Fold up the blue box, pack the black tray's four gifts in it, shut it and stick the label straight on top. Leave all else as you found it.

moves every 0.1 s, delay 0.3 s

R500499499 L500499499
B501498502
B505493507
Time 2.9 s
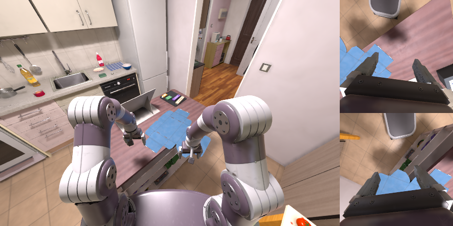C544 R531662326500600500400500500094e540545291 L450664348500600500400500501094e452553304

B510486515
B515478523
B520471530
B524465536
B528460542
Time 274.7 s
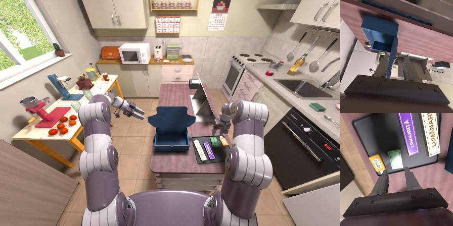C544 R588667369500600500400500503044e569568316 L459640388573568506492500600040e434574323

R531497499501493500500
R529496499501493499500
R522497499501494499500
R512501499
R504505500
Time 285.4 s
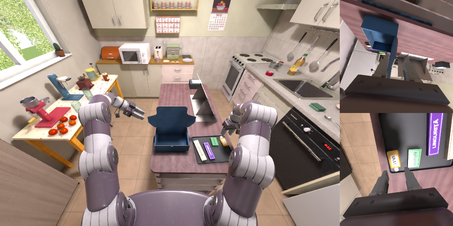C544 R604667369501600501401501489044e578571316 L459640388573568506492500600040e434574323

R471495499500507501500
R477497499500506501500
R488502498
R496506499
R500505499
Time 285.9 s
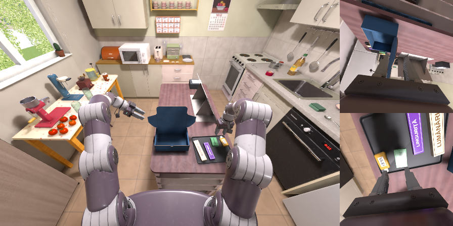C544 R591666369500600500400500500044e571567316 L459640388573568506492500600040e434574323

hold
R500499499500500500500
hold
R501498499
R508498499500498500500
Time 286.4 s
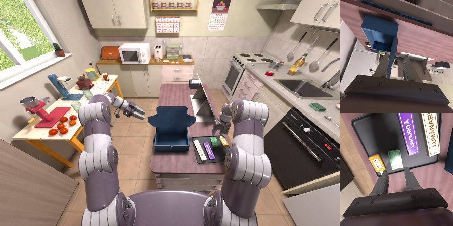C544 R588668369500600500400500503044e569567316 L459640388573568506492500600040e434574323

R517497499501496500500
R526496499501494500500
R531495499501492499500
R529495499501493499500
R522497498501495499500
R512501499500497499500
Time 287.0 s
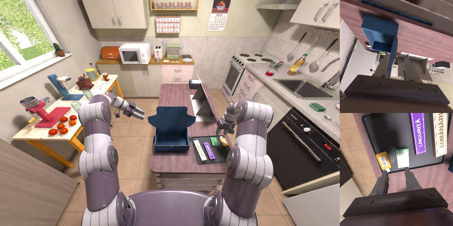C544 R596666369500600501400500496044e573568316 L459640388573568506492500600040e434574323

R504505499
R500504499
hold
hold
R500499499
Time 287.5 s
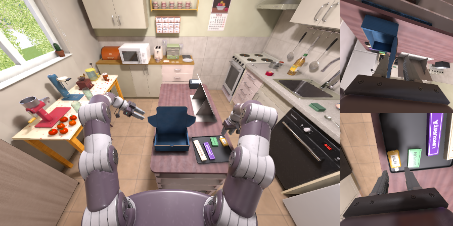C544 R604667368501600501401501489044e578571316 L459640388573568506492500600040e434574323

R498499499
R492498499500502500500
R483497499500504501500
R474496499500506501500
R468496499499508500500
R470495499499507500500
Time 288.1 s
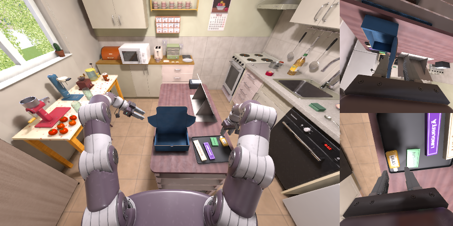C544 R602667369501600501400501491044e577570316 L459640388573568506492500600040e434574323

R477497499499505501500
R487501499
R496506499500501501500
hold
hold
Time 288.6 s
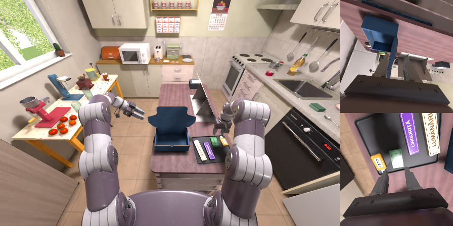C544 R588666369500600500400500502044e570567316 L459640388573568506492500600040e434574324

R500499499
hold
R501499499
R508498499500498500500
R517497499500496499500
R526496499501494499500
R531496499502492500500
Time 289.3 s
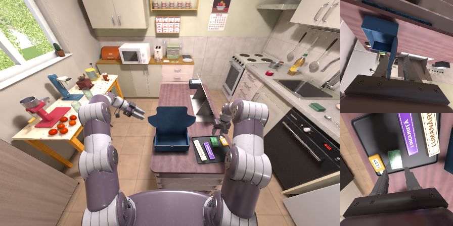C544 R588667369500600500400500502044e570568316 L459640388573568506492500600040e434574323

R530496498501493500500
R523497498500495499500
R512502499500497499500
R504505500
R500504499
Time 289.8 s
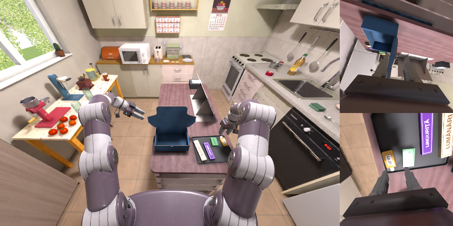C544 R601666369500600501400500491044e576569315 L459640388573568506492500600040e434574323

hold
hold
hold
R492498499500502500500
R482497499500504500500
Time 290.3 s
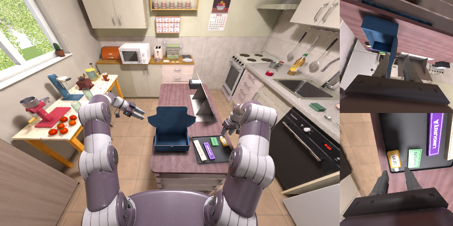C544 R604668369501600501401501489044e578571316 L459640388573568506492500600040e434574323

R473495499500506500500
R468495498499508501500
R470495499499507501500
R477497499499506501500
R488501499
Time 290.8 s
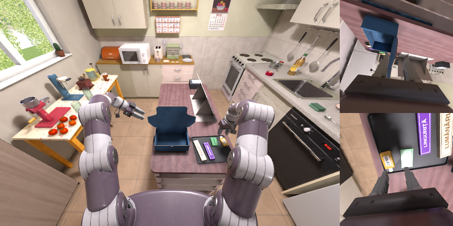C544 R596666369501600501400501496044e574569316 L459640388573568506492500600040e434574323

R496505498
R500505499
hold
R500499499
hold
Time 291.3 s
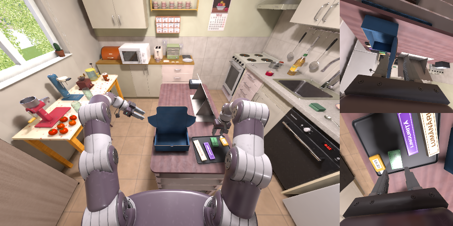C544 R588667369500600500400500503044e569567316 L459640388573568506492500600040e434574323

hold
hold
R508498499501498500500
R517497499501496499500
R527497499501494499500
R532496499501492499500
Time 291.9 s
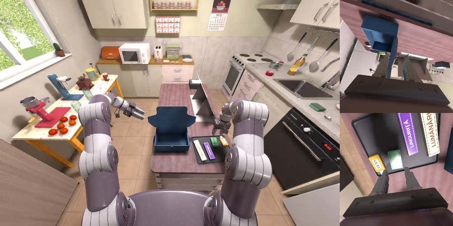C544 R588667369500600500400500503044e569568316 L459640388573568506492500600040e434574323

R530496499501493500500
R523497499501495500500
R512501499500497499500
R503505499
R499504499
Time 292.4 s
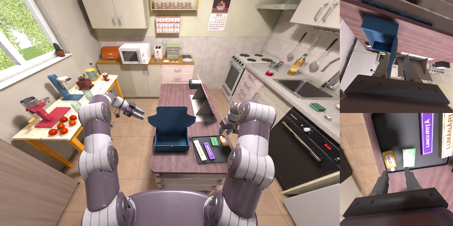C544 R601666369500600501400500492044e576569315 L459640388573568506492500600040e434574323

hold
R500499499
hold
R499499499
R491498499500502500500
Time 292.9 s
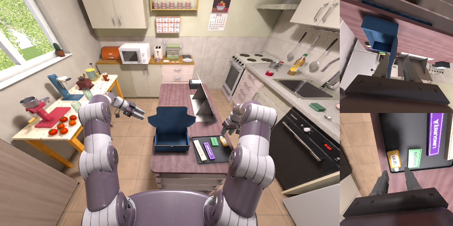C544 R604667369501600501401501489044e578571316 L459640388573568506492500600040e434574323

R483497499500504500500
R474496499500506501500
R468495499499508501500
R470495499499507501500
R477497499499505501500
R488502499500503500500
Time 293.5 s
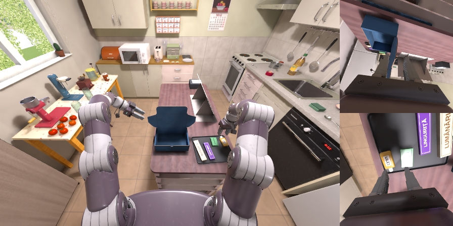C544 R596667369500600501400500496044e574569316 L459640388573568506492500600040e434574323

R496506499
hold
R500501499
hold
hold
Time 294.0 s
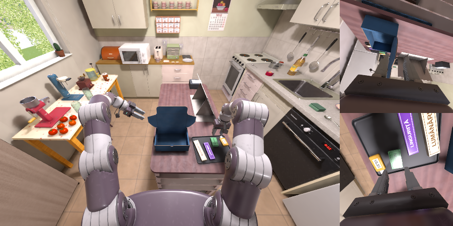C544 R588667369500600500400500503044e569567316 L459640388573568506492500600040e434574323

R508498499500498500500
R517497499500496500500
R527496498501494500500
R532495498501492500500
R529495498501493499500
R522497499501495499500
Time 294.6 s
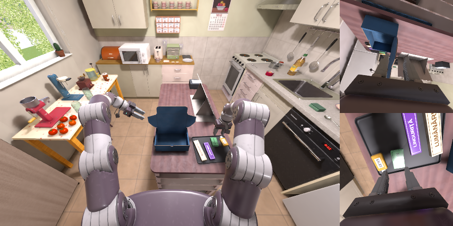C544 R591667369500600500400500500044e571568316 L459640388573568506492500600040e434574323

R512501500501497499500
R504505499
R500504499
R499501499
hold
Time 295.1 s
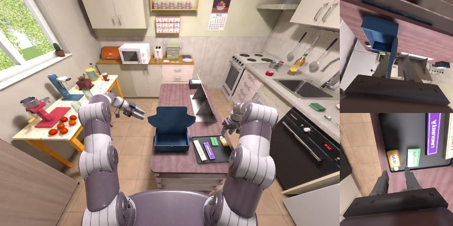C544 R604666369500600501401501489044e577570315 L459640388573568506492500600040e434574324

hold
R492498499500502500500
R483497499499504501500
R473496499499506501500
R468495499499508500500
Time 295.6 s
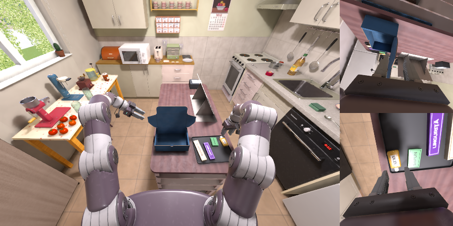C544 R604667369501600501401501489044e578571316 L459640388573568506492500600040e434574323

R470495499499507500500
R477497499500505501500
R488502499500503501500
R496505499
R500504499
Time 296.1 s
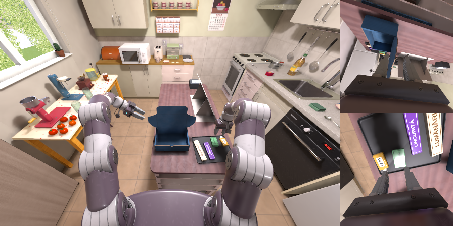C544 R590666369501600500400501501044e571567316 L459640388573568506492500600040e434574323

hold
hold
hold
R508498499500498500500
R517497499501496500500
R526496499501494500500
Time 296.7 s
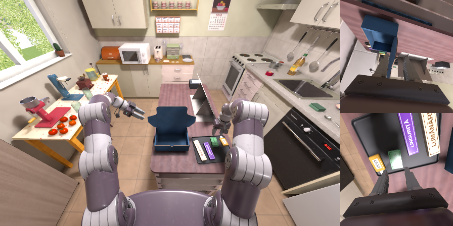C544 R588667369500600500400500503044e569568316 L459640388573568506492500600040e434574323

R531495499501492499500
R529496498501493499500
R523498498501495499500
R513501499
R504505499
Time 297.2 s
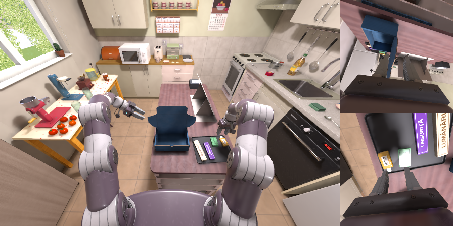C544 R598666369500600501400500494044e574569316 L459640388573568506492500600040e434574323

hold
R499501499500499500500
hold
R499499499500500500500
R498499499500501500500
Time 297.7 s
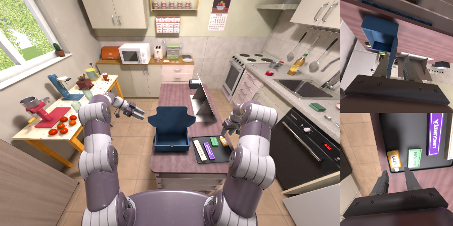C544 R604667368501600501401501490044e578571316 L459640388573568506492500600040e434574323

R492498499500502500500
R483497499500504500500
R474495499499506500500
R468494499499507501500
R470496499499506501500
